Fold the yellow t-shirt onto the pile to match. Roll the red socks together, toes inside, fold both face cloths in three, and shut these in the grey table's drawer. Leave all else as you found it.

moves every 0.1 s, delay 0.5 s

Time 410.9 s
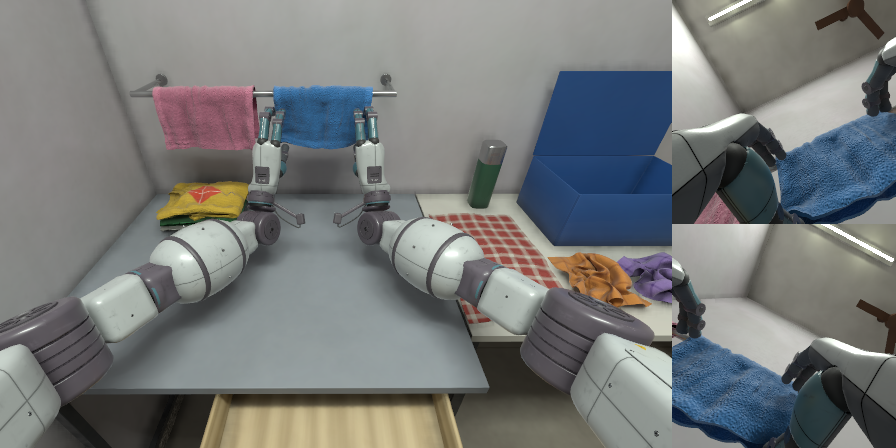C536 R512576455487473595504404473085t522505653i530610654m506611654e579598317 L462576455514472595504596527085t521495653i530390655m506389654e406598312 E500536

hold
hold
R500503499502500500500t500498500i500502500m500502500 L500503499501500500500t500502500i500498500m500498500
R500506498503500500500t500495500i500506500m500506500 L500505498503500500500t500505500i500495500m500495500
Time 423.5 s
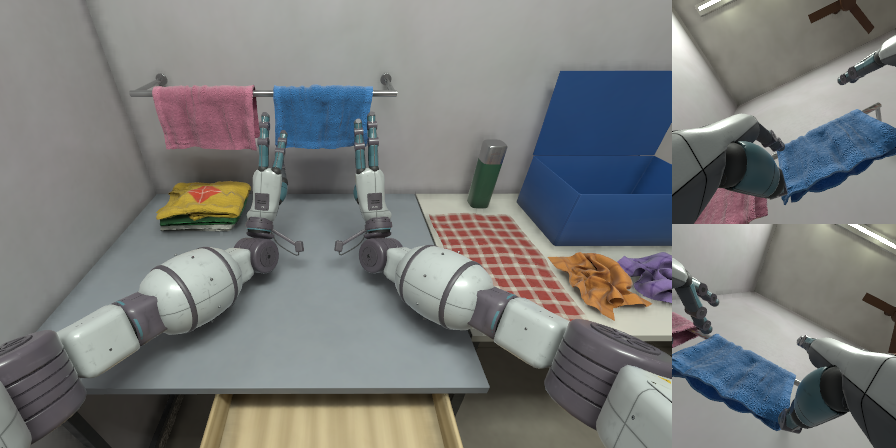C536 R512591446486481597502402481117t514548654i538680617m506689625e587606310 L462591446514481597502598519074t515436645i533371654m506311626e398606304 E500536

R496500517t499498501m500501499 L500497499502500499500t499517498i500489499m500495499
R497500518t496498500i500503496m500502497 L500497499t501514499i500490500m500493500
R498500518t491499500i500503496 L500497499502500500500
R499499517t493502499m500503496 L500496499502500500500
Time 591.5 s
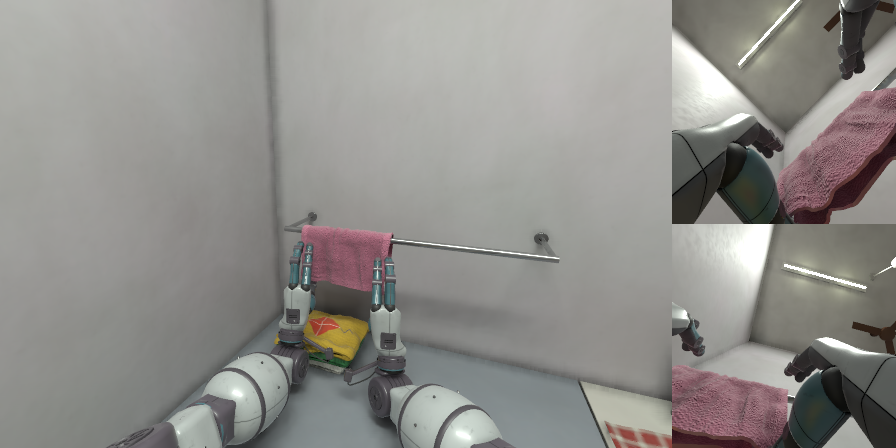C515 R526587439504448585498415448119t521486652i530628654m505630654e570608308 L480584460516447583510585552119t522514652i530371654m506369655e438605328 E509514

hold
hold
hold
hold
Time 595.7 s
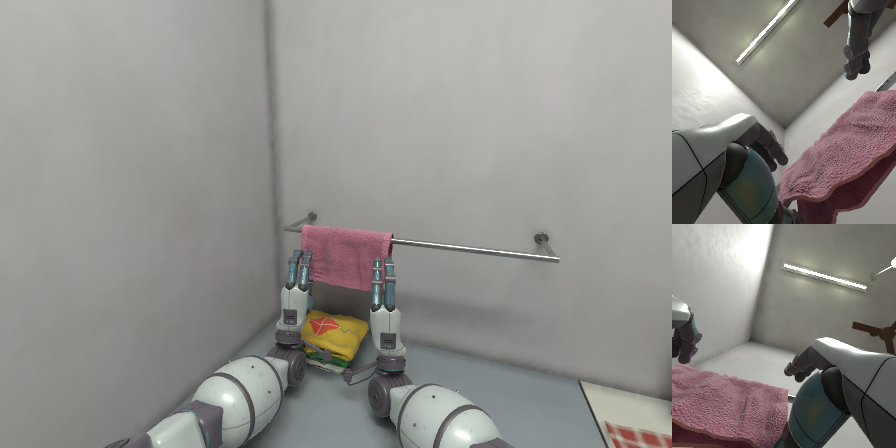C515 R526587439504448585498415448119t521486652i530628654m505630654e569608309 L479584458516450585510586549067t522488654i530402655m506400655e431608326 E509514

Lt500495500i500506500m500506500
L499501499t500495500i500506500m500506500
Lt500495500i500506500m500506500
L500501500t500494500i500506500m500506500
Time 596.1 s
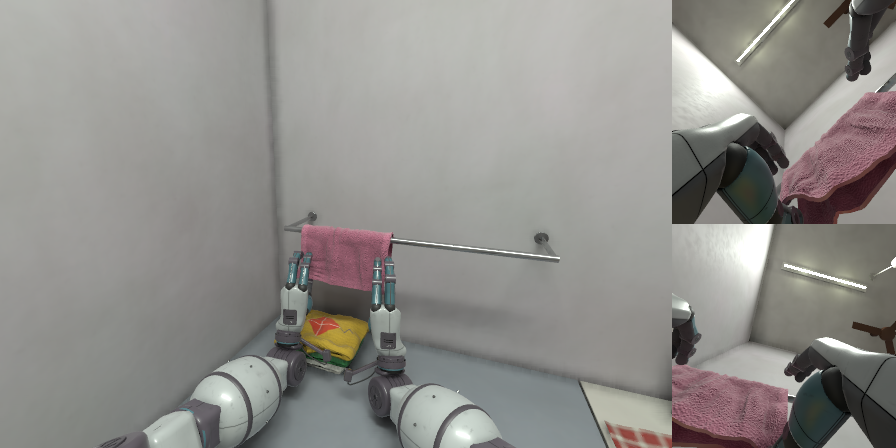C515 R526587439504448585498415448119t521486652i530628654m505630654e569608308 L478584458516450585510586549055t522483654i530408655m506407655e429607326 E509514

Lt500494500i500506500m500506500
L499501499t500494500i500506500m500506500
L499501499499500500500t500494500i500506500m500506500
Lt500494500i500506500m500506500
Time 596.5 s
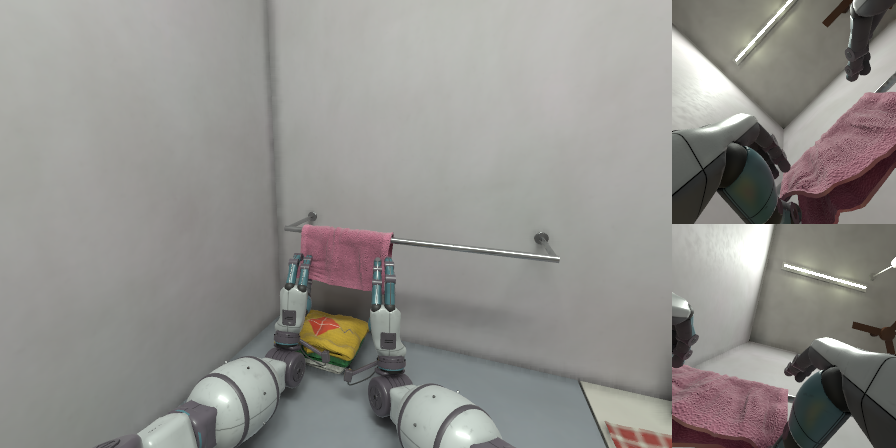C515 R526587439504448585497415448119t521486652i530628654m505630654e569608309 L478584457516451585509587549042t522478654i530415655m506414655e428608326 E509514

Lt500494500i500506500m500506500
L500500500t500494500i500507500m500506500
L500501500t500493500i500507500m500506500
Lt499493499i500507499m500506499
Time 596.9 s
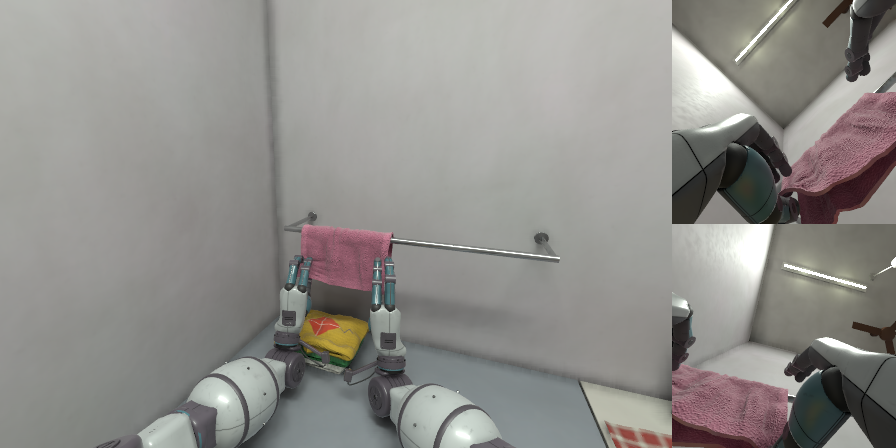C515 R526587439504448585498415448119t521486652i530628654m505630654e569608308 L478585457516450585509587549029t522471654i530423655m506422655e427608326 E509514

Lt499493500i500507499m500506500
L500501500499500500500t500494500i500505499m500506500
Lt500495500m500505500
L499501500t500492499
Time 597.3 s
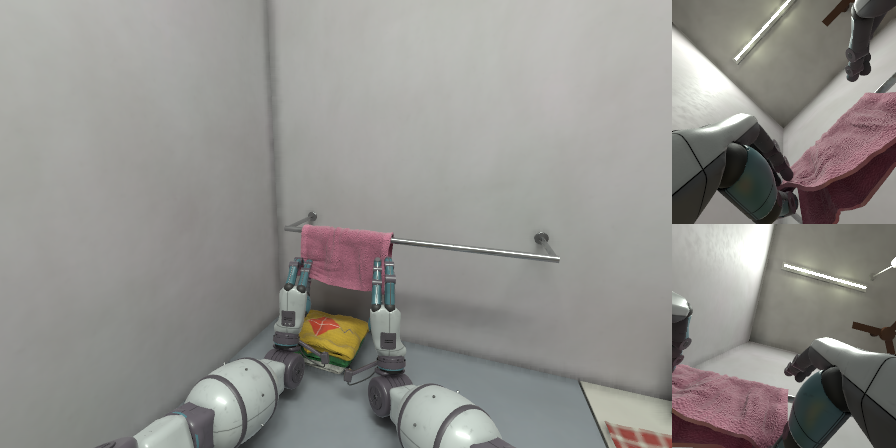C515 R526587439504448585498415448119t521486652i530628654m505630654e569608309 L478585457516451586509587548014t522464654i530430655m506429655e426608326 E509514

L499501500t500494499
Lt501488497i500508497m500503498
L500502501t502480493i499515494m500507496
Lt503473490i499519492m501509495
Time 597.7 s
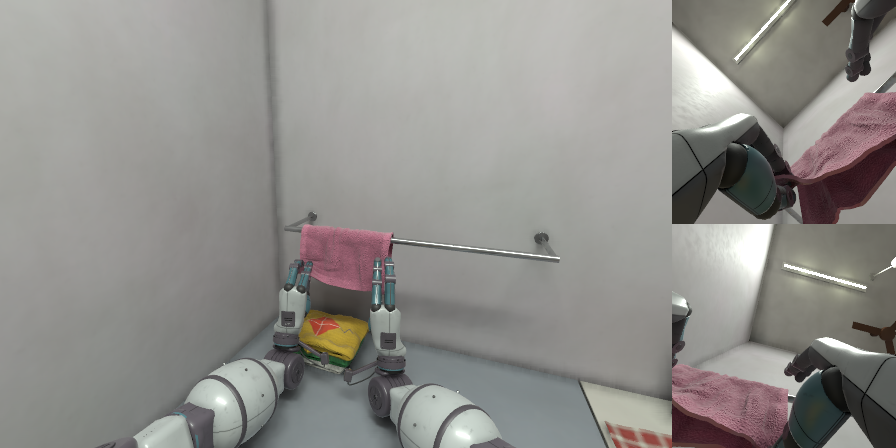C515 R526587439504448585498415448119t521486652i530628654m505630654e569608308 L478585457516452586509587548001t521458654i530437655m506436655e426608325 E509514

L500502501499500500500
hold
L500502501
hold
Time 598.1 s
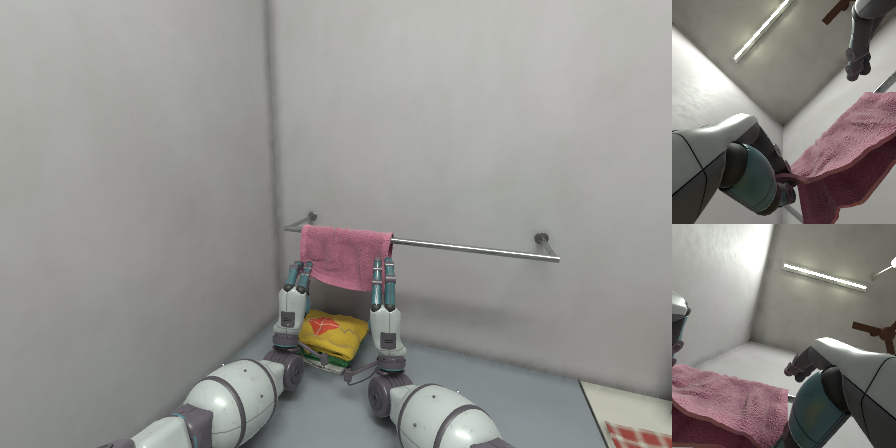C515 R526587439504448585498415448119t521486652i530628654m505630654e569608308 L478586457516452586509588547000t521456654i530436655m506439655e426609325 E509514

Li493516493
L500501501
hold
hold
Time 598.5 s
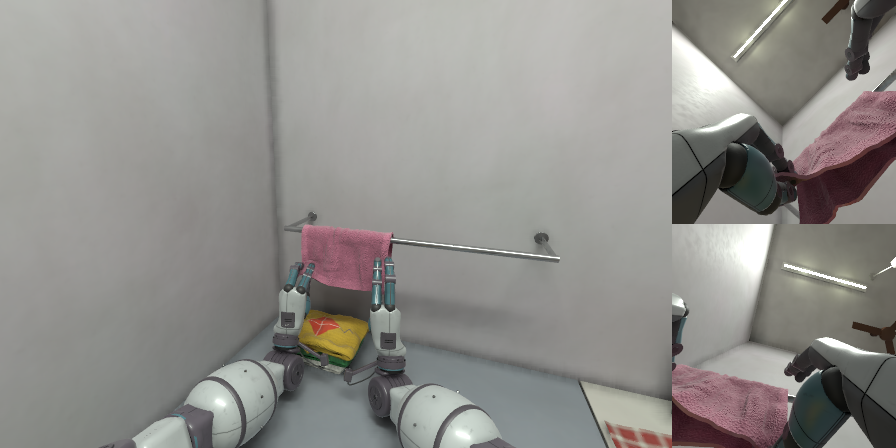C515 R526587439504448585498415448119t521486652i530628654m505630654e569608308 L478586457516453587509588546000t524455654i536438655m507440654e426609325 E509514

Li495518492
hold
Li494517493
Li491515494
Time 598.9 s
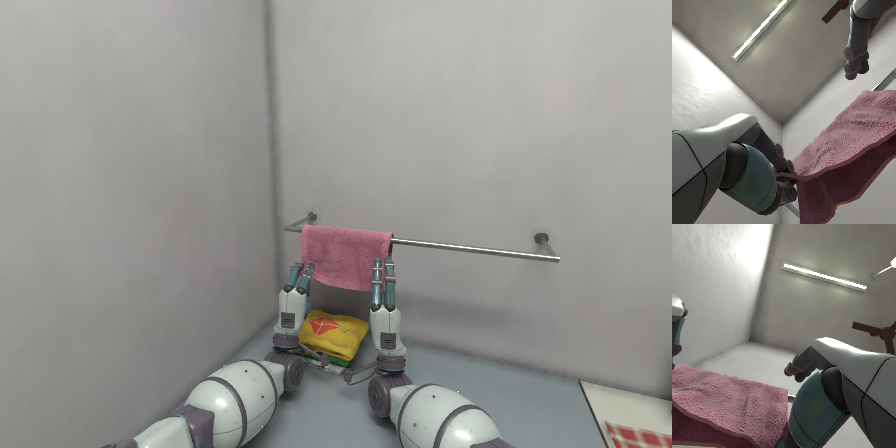C515 R526587439504448585498415448119t521486652i530628654m505630654e569608308 L477587458516453587509588546000t523455654i534437655m507440654e427609325 E509514

hold
Li494516493
Lt503473490i496517493
hold
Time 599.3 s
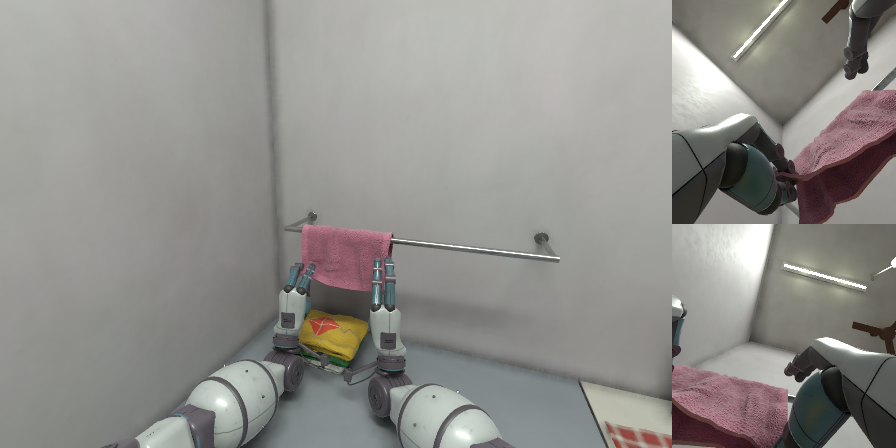C515 R526587439504448585498415448119t521486652i530628654m505630654e569608309 L478587458516453587509588546000t524455654i538438655m507440654e427609325 E509514

hold
hold
hold
hold
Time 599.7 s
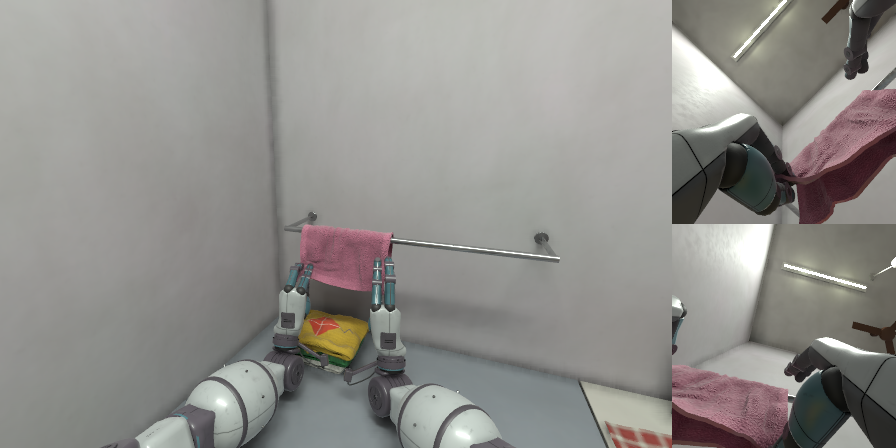C515 R526587439504448585498415448119t521486652i530628654m505630654e569608308 L477587458516453587509588546000t520455654i531438655m507440654e427609325 E509514

hold
hold
hold
hold
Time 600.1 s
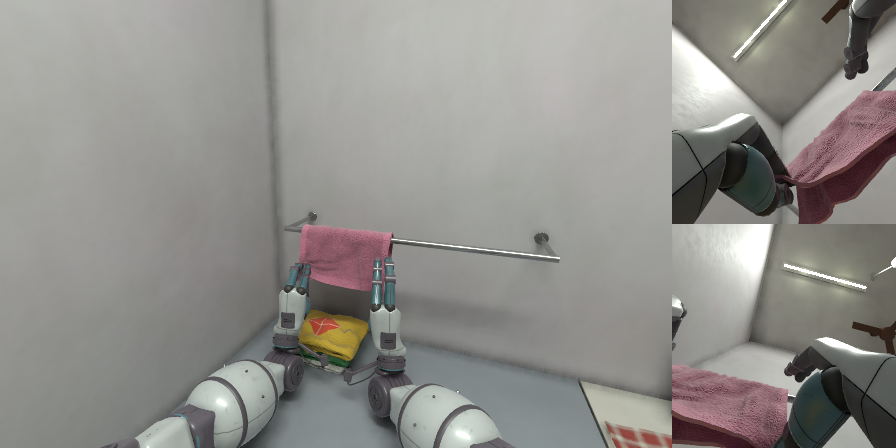C515 R526587439504448585498415448119t521486652i530628654m505630654e569608309 L477587458516453587509588546000t518456654i526438654m507440654e427609325 E509514

hold
hold
hold
hold
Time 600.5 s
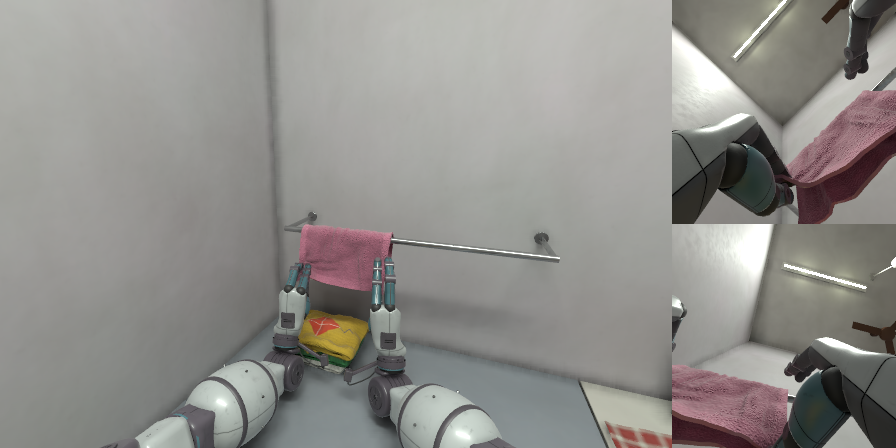C515 R526587439504448585498415448119t521486652i530628654m505630654e569608309 L477587458516453587509588546000t518456654i526438654m507440654e427609325 E509514

hold
L500500498
L499499496499500500500
L497498494
L496497492
L496497491499500501500
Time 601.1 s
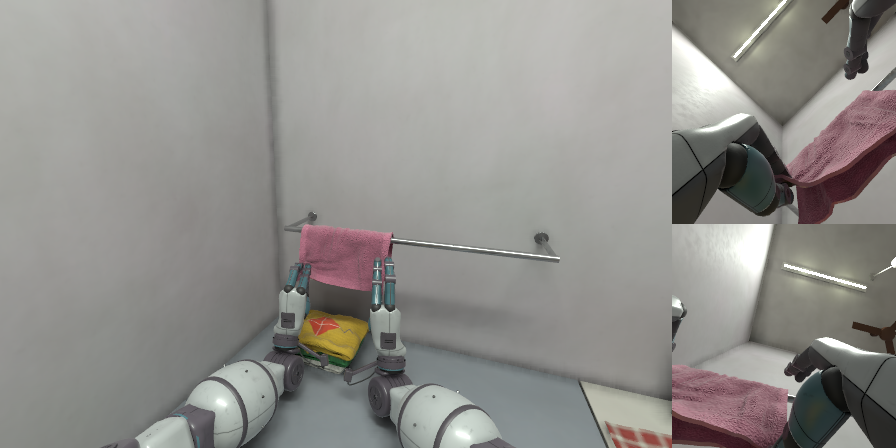C515 R526587439504448585498415448119t521486652i530628654m505630654e569608309 L477587458516453587509588546000t518456654i526438654m507440654e427609325 E509514

L496496491
L495495490
L496495489499500500500
L495495489
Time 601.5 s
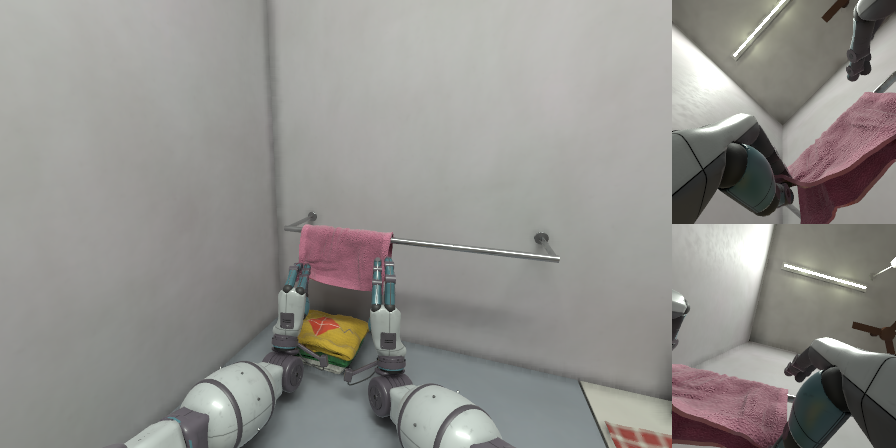C515 R526587439504448585498415448119t521486652i530628654m505630654e569608308 L477586456516454587509589546000t518456654i526438654m507440654e424610324 E509514

L496494490
L496494492
L497495493e488497497
L497496495
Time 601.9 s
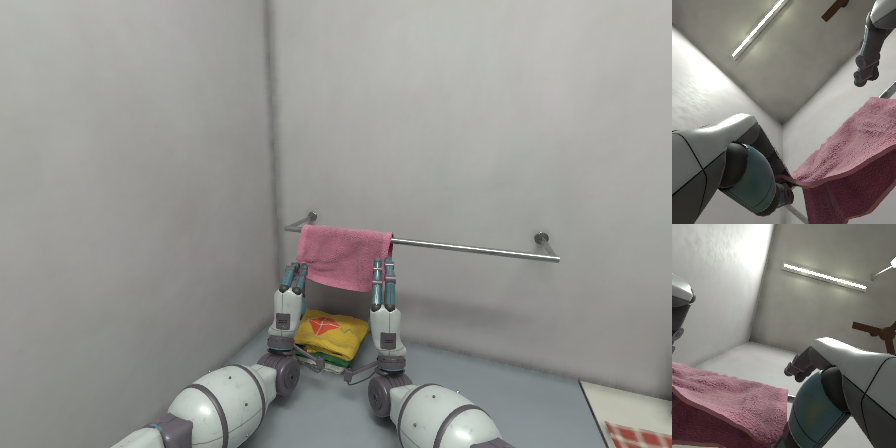C515 R526587439504448585498415448119t521486652i530628654m505630654e569608309 L475585452516455588508589544000t518456654i526438654m507440654e416611322 E509514

L498496496500500500500
hold
hold
hold
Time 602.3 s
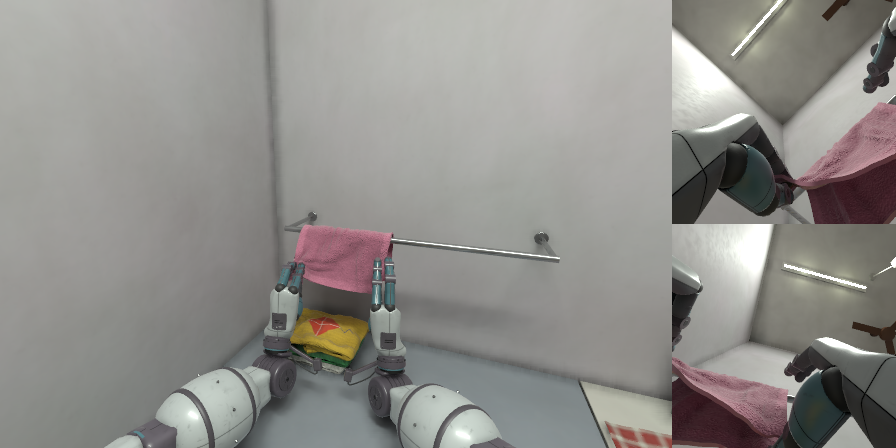C515 R526587439504448585498415448119t521486652i530628654m505630654e569608309 L474582449516456588508590544000t518456654i526438654m507440654e410613319 E509514

hold
hold
hold
hold
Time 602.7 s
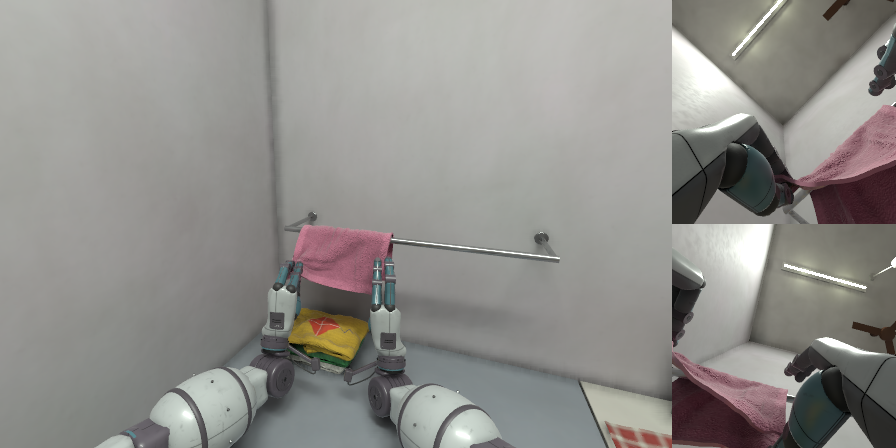C515 R526587439504448585498415448119t521486652i530628654m505630654e569608308 L473581447516456588508590543000t518456654i526438654m507440654e406612318 E509514

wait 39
R499500501
R498499502
R497498502
R497497502
R497497502
R498496502
R499496501501500500500
R499497500
hold
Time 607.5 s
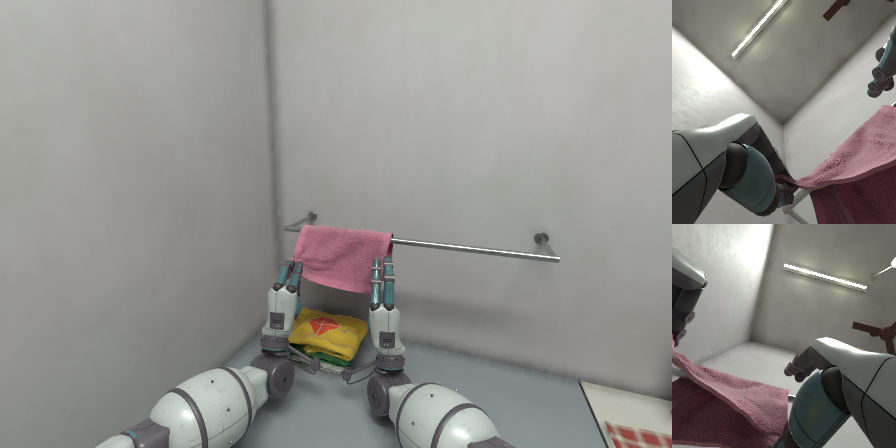C515 R525587440504448585497415448119t521486652i530628654m505630654e568608309 L473581447516456588508590544000t518456654i526438654m507440654e407612318 E509514

hold
hold
hold
Rt500506502i500498501m500499500
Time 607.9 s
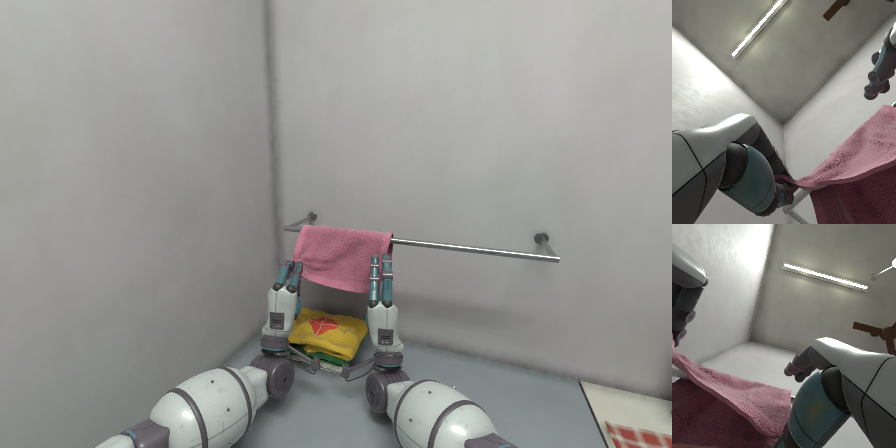C515 R524585440504448585497415448119t521486652i530628654m505630654e567607309 L473581447516456588508590544000t518456654i526438654m507440654e406612318 E509514

R500499500t500510502i500495501m500495500
hold
R500499501t500505500i500496500m500495500
Rt500503499i500496499m500495500
R499500500m500495500
R499500499499500500500t500504500i500496500m500495500
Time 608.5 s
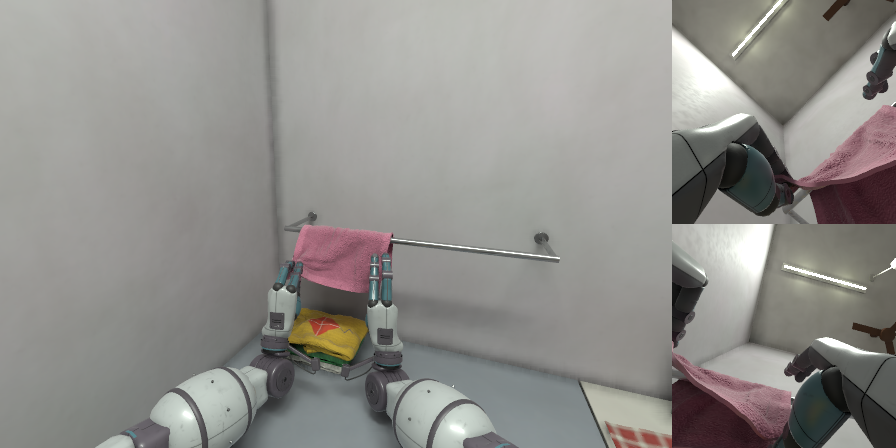C515 R524585440504447585497415447119t521489653i530627654m505630654e567607310 L473581447516456588508590544000t518456654i526438654m507440654e406612318 E509514

R499500498t500506500i500494500m500495500
Rt500506500i500494500m500495500
R499501499t500505500i500495500m500495500
R499501499t500505500i500494500m500495500
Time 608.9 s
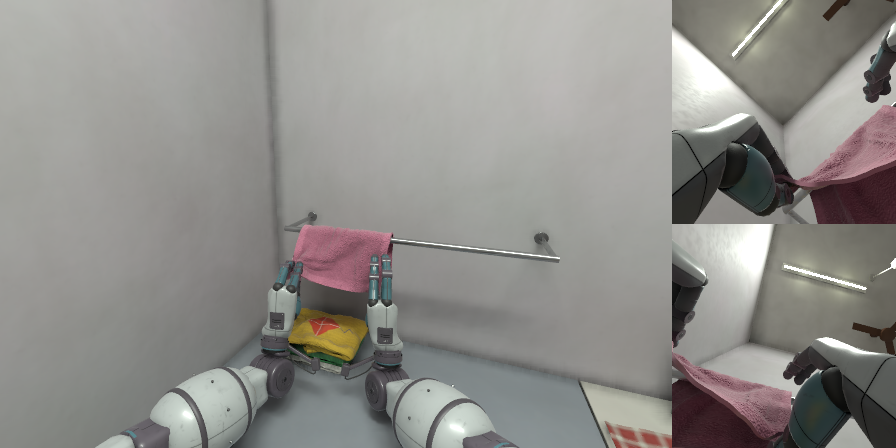C515 R524585441504447585497415447103t521498653i530620654m505622654e567607310 L473581447516456588508590544000t518456654i526438654m507440654e407612318 E509514

Rt500505500i500494500m500495500
R499501499t500505500i500494500m500495500
R499501499499500500500t500505500i500494500m500495500
R499501498t500505500i500494500m500495500
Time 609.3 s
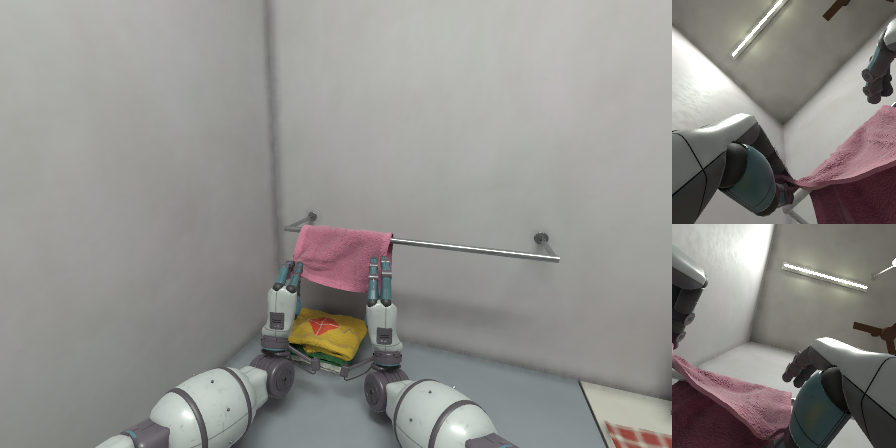C515 R523585440504448585498415448092t521503653i530614654m505617654e568607309 L473581447516456588508590544000t518456654i526438654m507440654e406612318 E509514

Rt500504500i500495500m500495500
R499500498t500504500i500495500m500495500
Rt500504500i500495500m500495500
R499501499t500504500i500495500m500495500
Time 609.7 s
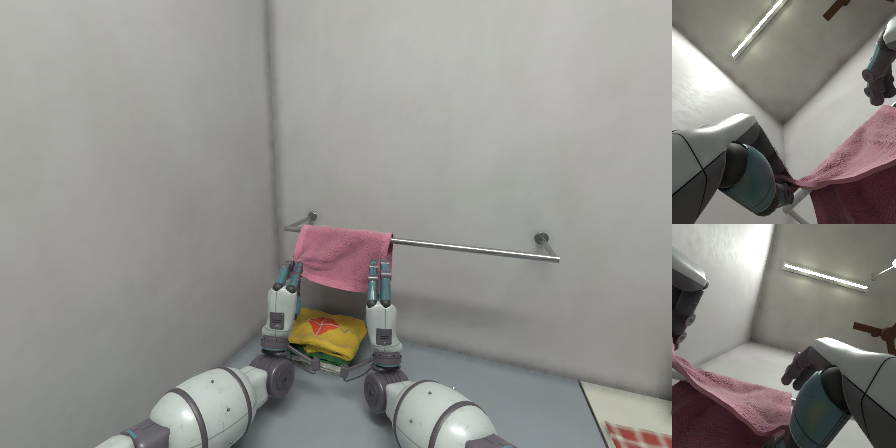C515 R523585440504448585497415448080t521509653i530607654m506611654e568607309 L473581447516456588508590544000t518456654i526438654m507440654e406612318 E509514

R499501499t500504500i500495500m500495500
R499501499499500500500t500504500i500495500m500495500
R499500499t500504500i500495500m500495500
R500500499t500504500i500495500m500495500
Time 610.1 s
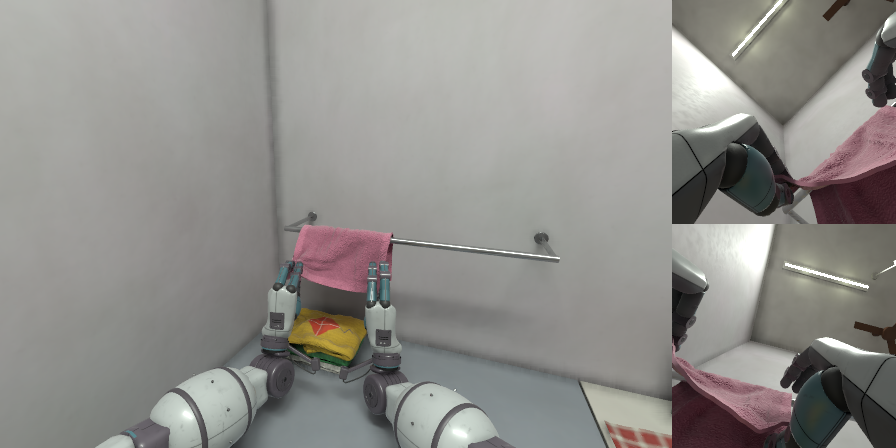C515 R523585439504449586497414449069t521514653i530600654m506605654e569608308 L473581447516456588508590544000t518456654i526438654m507440654e406612318 E509514

R499500499t500504500i500495500m500495500
R499501499t500504500i500495500m500495500
R499501499t500504500i500495500m500495500
R499501499t500504500i500495500m500495500
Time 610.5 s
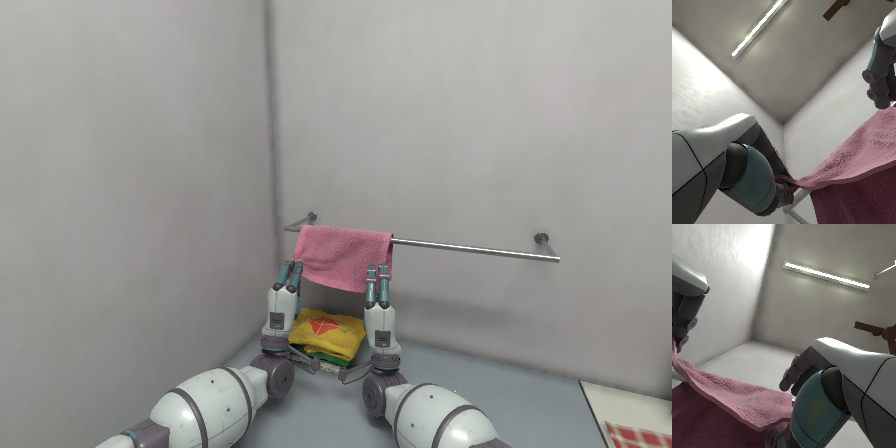C515 R522586439504450586497414450058t521518653i530594654m506599655e570608308 L473581447516456588508590543000t518456654i526438654m507440654e407612318 E509514

R499500499499500500500t500504500i500495500m500495500
R499500499t500504500i500495500m500495500
Rt500504500i500495500m500495500
R500501499t500504500i500495500m500495500
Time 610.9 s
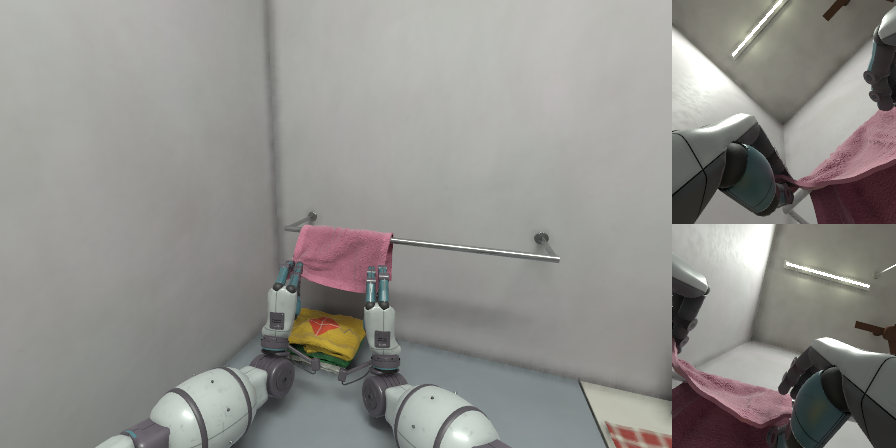C515 R522586438504450586497414450047t521523653i530588654m506593654e571609308 L473581447516456588508590544000t518456654i526438654m507440654e407612318 E509514

Rt500504500i500495500m500495500
R499501500t500504500i500495500m500495500
R499501500t500505500i500495500m500495500
R499501499499500500500t500505500i500495500m500495500
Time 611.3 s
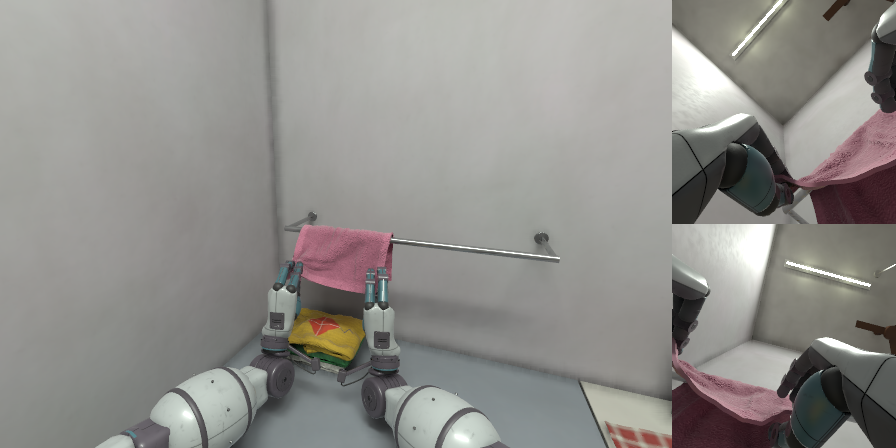C515 R522586438504450587498413450037t521527653i530582654m506586654e571609307 L473581447516456588508590544000t518456654i526438654m507440654e406612318 E509514

Rt500505500i500495500m500495500
Rt500505500i500495500m500495500
R500501500t500505500i500495500m500495500
R499501500t500505500i500495500m500495500
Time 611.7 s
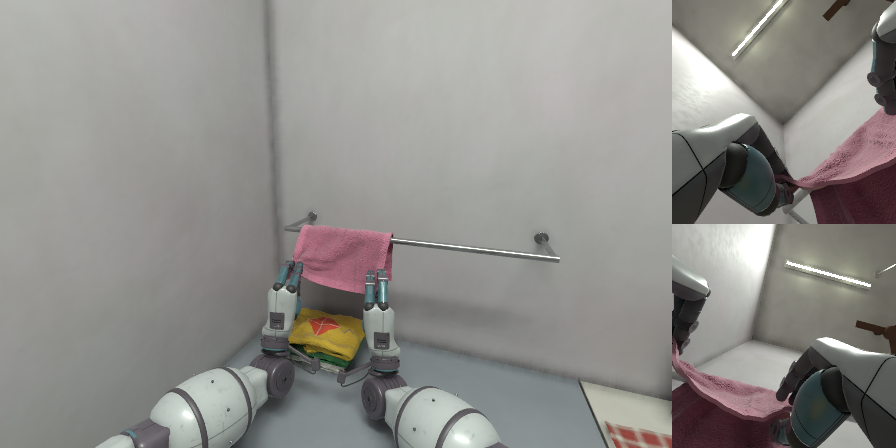C515 R521586438504450587497413450026t522532653i530576655m506580655e572609307 L473581447516456588508590544000t518456654i526438654m507440654e406612318 E509514

R499501500t500505500i500494500m500495500e500497501
R499501500t499505500i500494500m500495500
R500501500499500500500t499505500i500494499m500495500
Rt500505500m500494500
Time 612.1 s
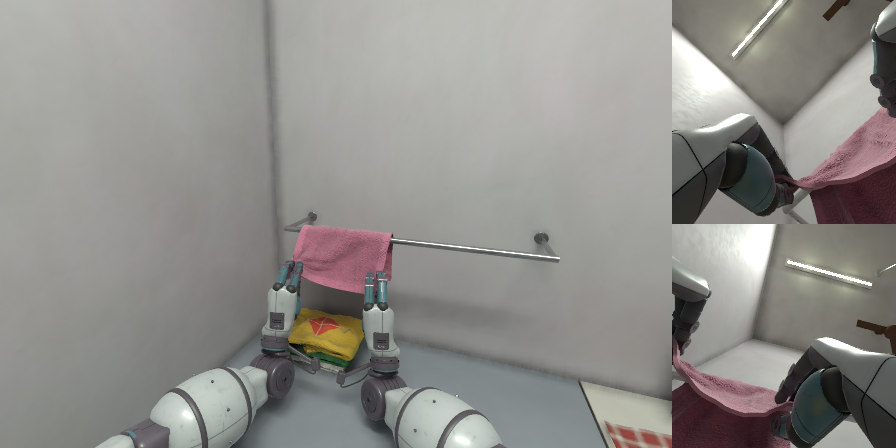C515 R521586437504451587497413451014t522538653i530570655m506574655e572610307 L473581447516456588508590544000t518456654i526438654m507440654e406612318 E509514

Rt500507500m500494500
R500501500t500503499i500497499m500497499
Rt501512496i500490497m500496498
R500502501t502521492i499484494m501494496
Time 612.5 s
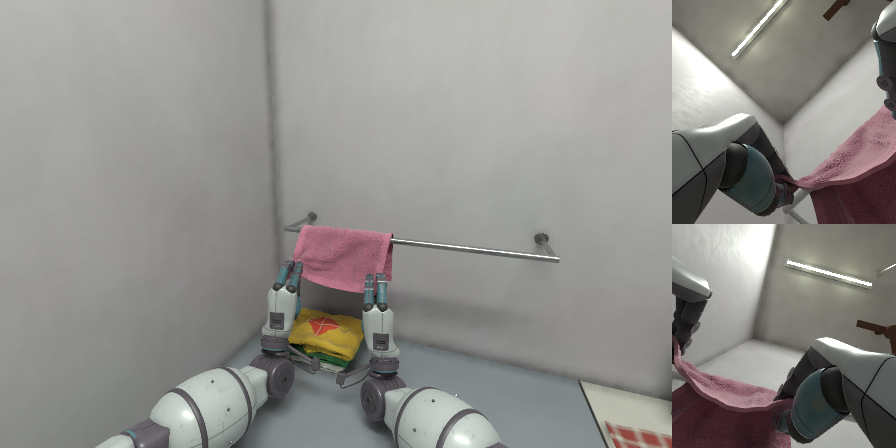C515 R521587438504451587497413451003t522543654i530564655m506568655e572609307 L473581447516456588508590544000t518456654i526438654m507440654e407612318 E509514

Rt503529490i499481492m501492496
R500501501499500500500
R500501501
R500502501t502526490i491486494
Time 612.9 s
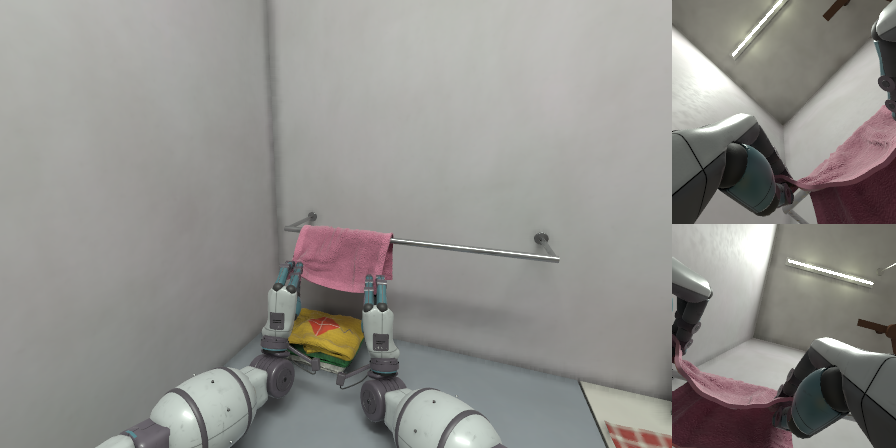C515 R521587437504452588497412452000t521544654i530564655m506563655e573610307 L473581447516456588508590544000t518456654i526438654m507440654e407612318 E509514

hold
R499502500i492485493
Ri495483492
R500501501
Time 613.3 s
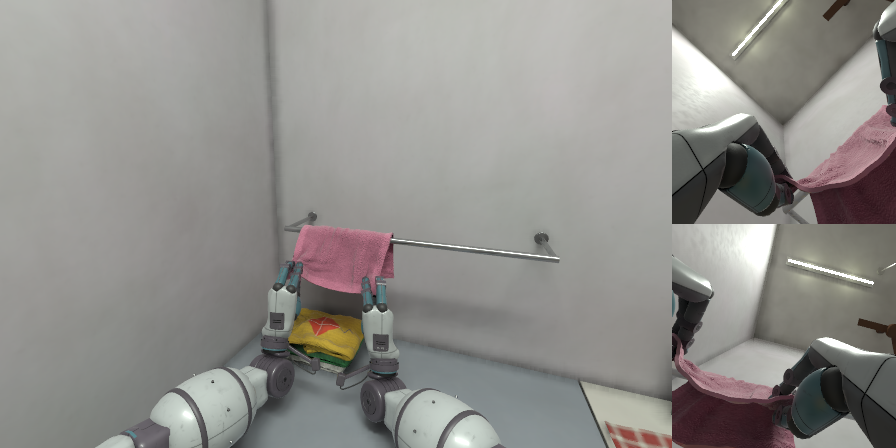C515 R521588438504453588497412453000t522546654i538561654m506561653e572610307 L473581447516456588508590543000t518456654i526438654m507440654e407612318 E509514

hold
Ri503481492
hold
hold
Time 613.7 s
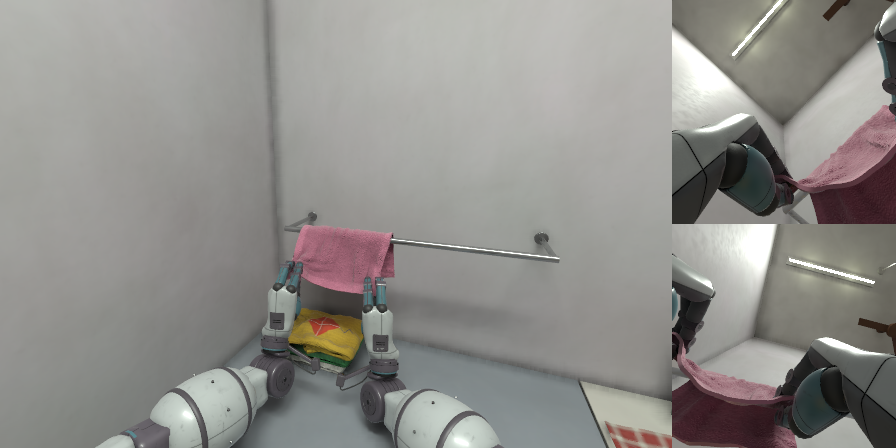C515 R521589438504453588497412453000t519547653i531563655m506561653e572610307 L473581447516456588508590544000t518456654i526438654m507440654e407612318 E509514

hold
hold
R500498498499500500500 L500498499499501500500
R499495495 L500497497
R499492493 L499495496
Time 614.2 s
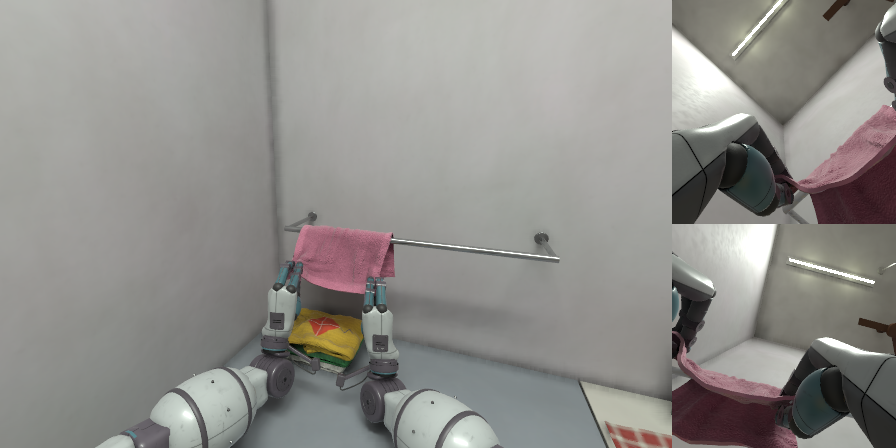C515 R521589438504453588497412453000t519547653i526564655m506561653e571610307 L473581447516456588508590544000t518456654i526438654m507440654e407612318 E509514

R499491493499500500500 L500495495499501500500
R499489493 L500493495
R499487491499500500500 L500492494499502501500
R499485490498500500500e519497496 L500490493
R500484490 L499489492499502500500
R502483490498499500500 L500490491499502500500
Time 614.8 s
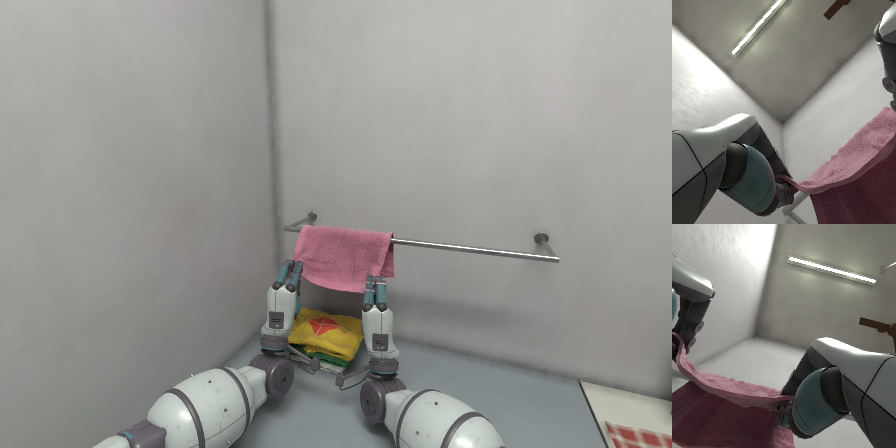C515 R521587437504454588497411454000t519547653i526564655m506561653e575610306 L473580446517457588508590543000t518456654i526438654m507440654e405612318 E509514

R503484490498499501500 L500490492499502500500
R504484491498499500500 L500491493499502501500
R504485492498499500500 L500491493499502500500
R505487493 L500493494
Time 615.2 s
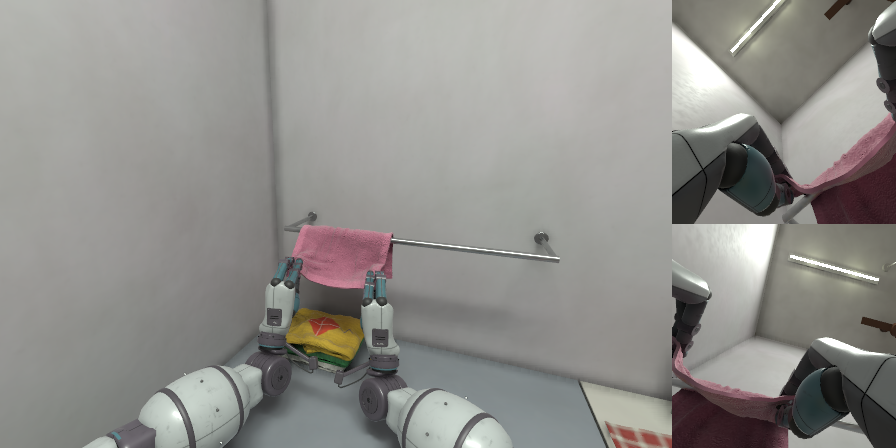C515 R520582433504456590498410456000t519547653i526564655m506561653e581610304 L473577444519458589508591541000t518456654i526438654m507440654e401611316 E509514

R505489494499499500500e514495497 L500494495499501500500
R505491496499499500500 L499495496
R503493497 L499496497
R502497498 L500498498500501500500
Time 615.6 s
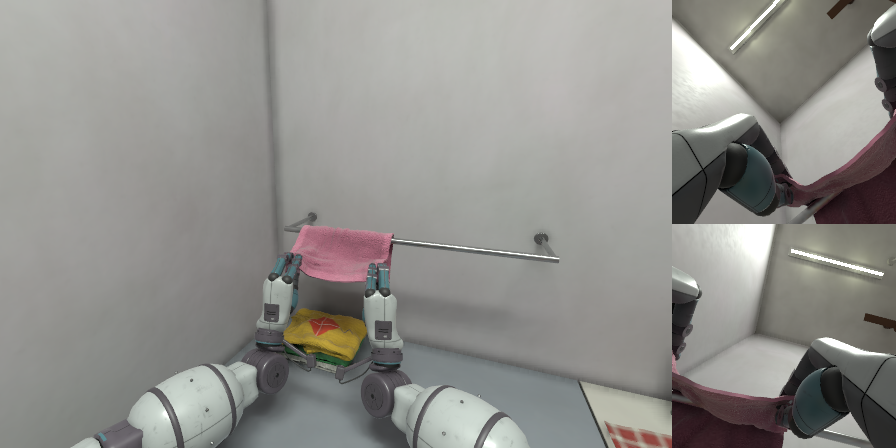C515 R521575429504459591498409459000t519547653i526564655m506561653e590609301 L473573440522460589509592539000t518456654i526438654m507440654e395610314 E509514

hold
hold
hold
hold
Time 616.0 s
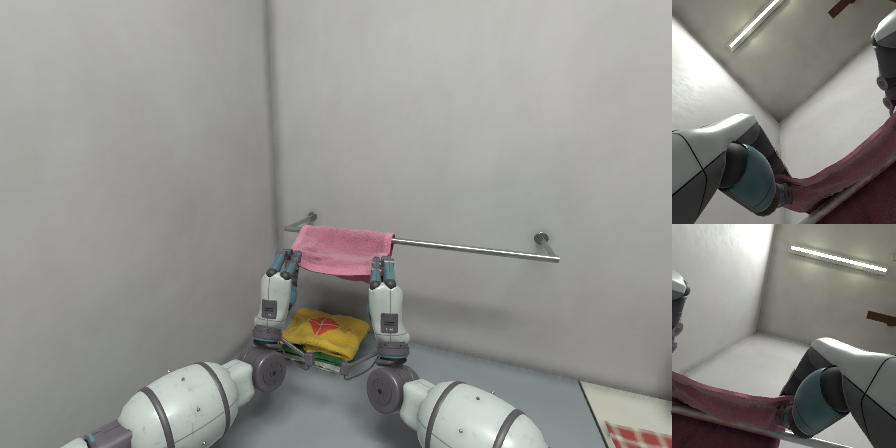C515 R523571427503460592499408460000t519547653i526564655m506561653e594608300 L473571439523461589510592538000t518456654i526438654m507440654e393610313 E509514

hold
B495500500
B484501500
B469503500
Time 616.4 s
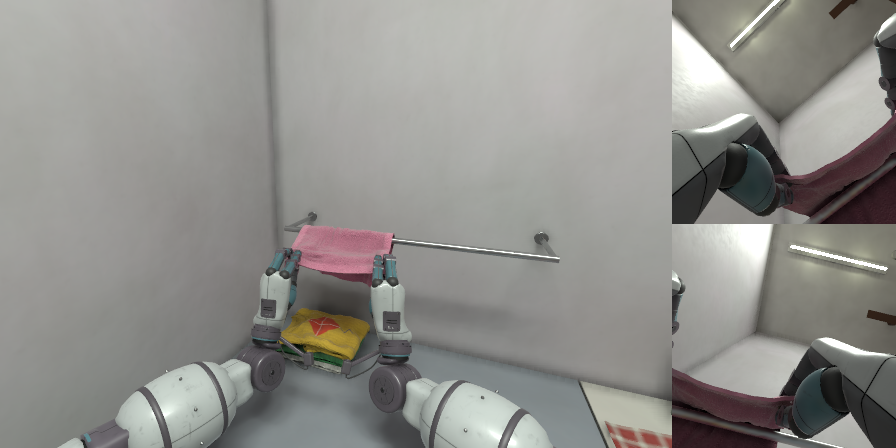C515 R524570427503460592499408460000t519547653i526564655m506561653e595608300 L473570438523461589510592538000t518456654i526438654m507440654e392610313 E509514

R499495495500500500500 B454505500
R498494494 L498494494 B443505500
B438506500
B438505500
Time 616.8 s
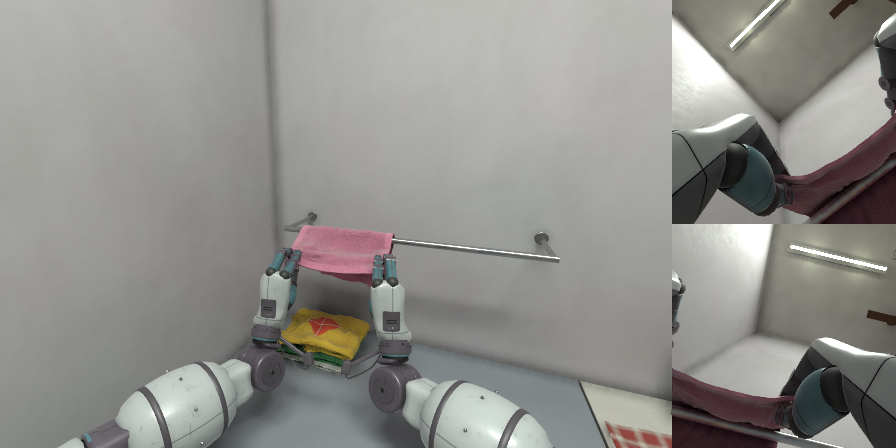C515 R524570427503460592499408460000t519547653i526564655m506561653e595608299 L473570438523461589510592538000t518456654i526438654m507440654e392610313 E509514

B445505500
B455504500
B470503500
B485501500
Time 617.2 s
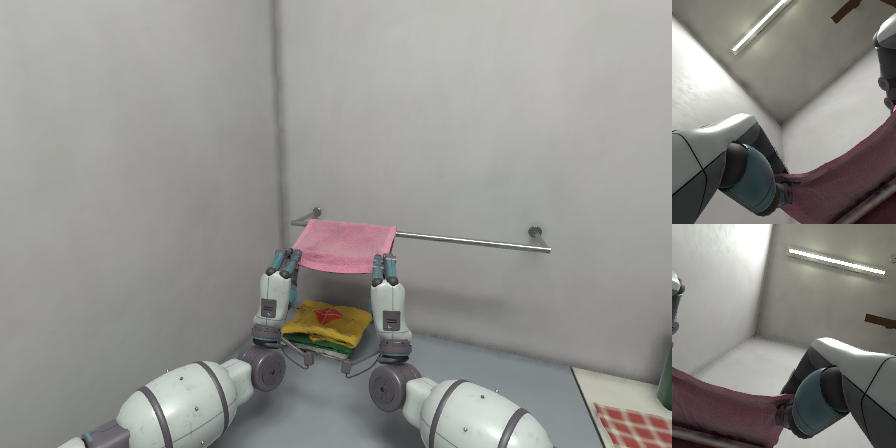C515 R524570427503461592499408461000t519547653i526564655m506561653e595608297 L473570438523460589510592538000t518456654i526438654m507440654e392610310 E509514

B492500497
B485499491
B470499483
B455499476
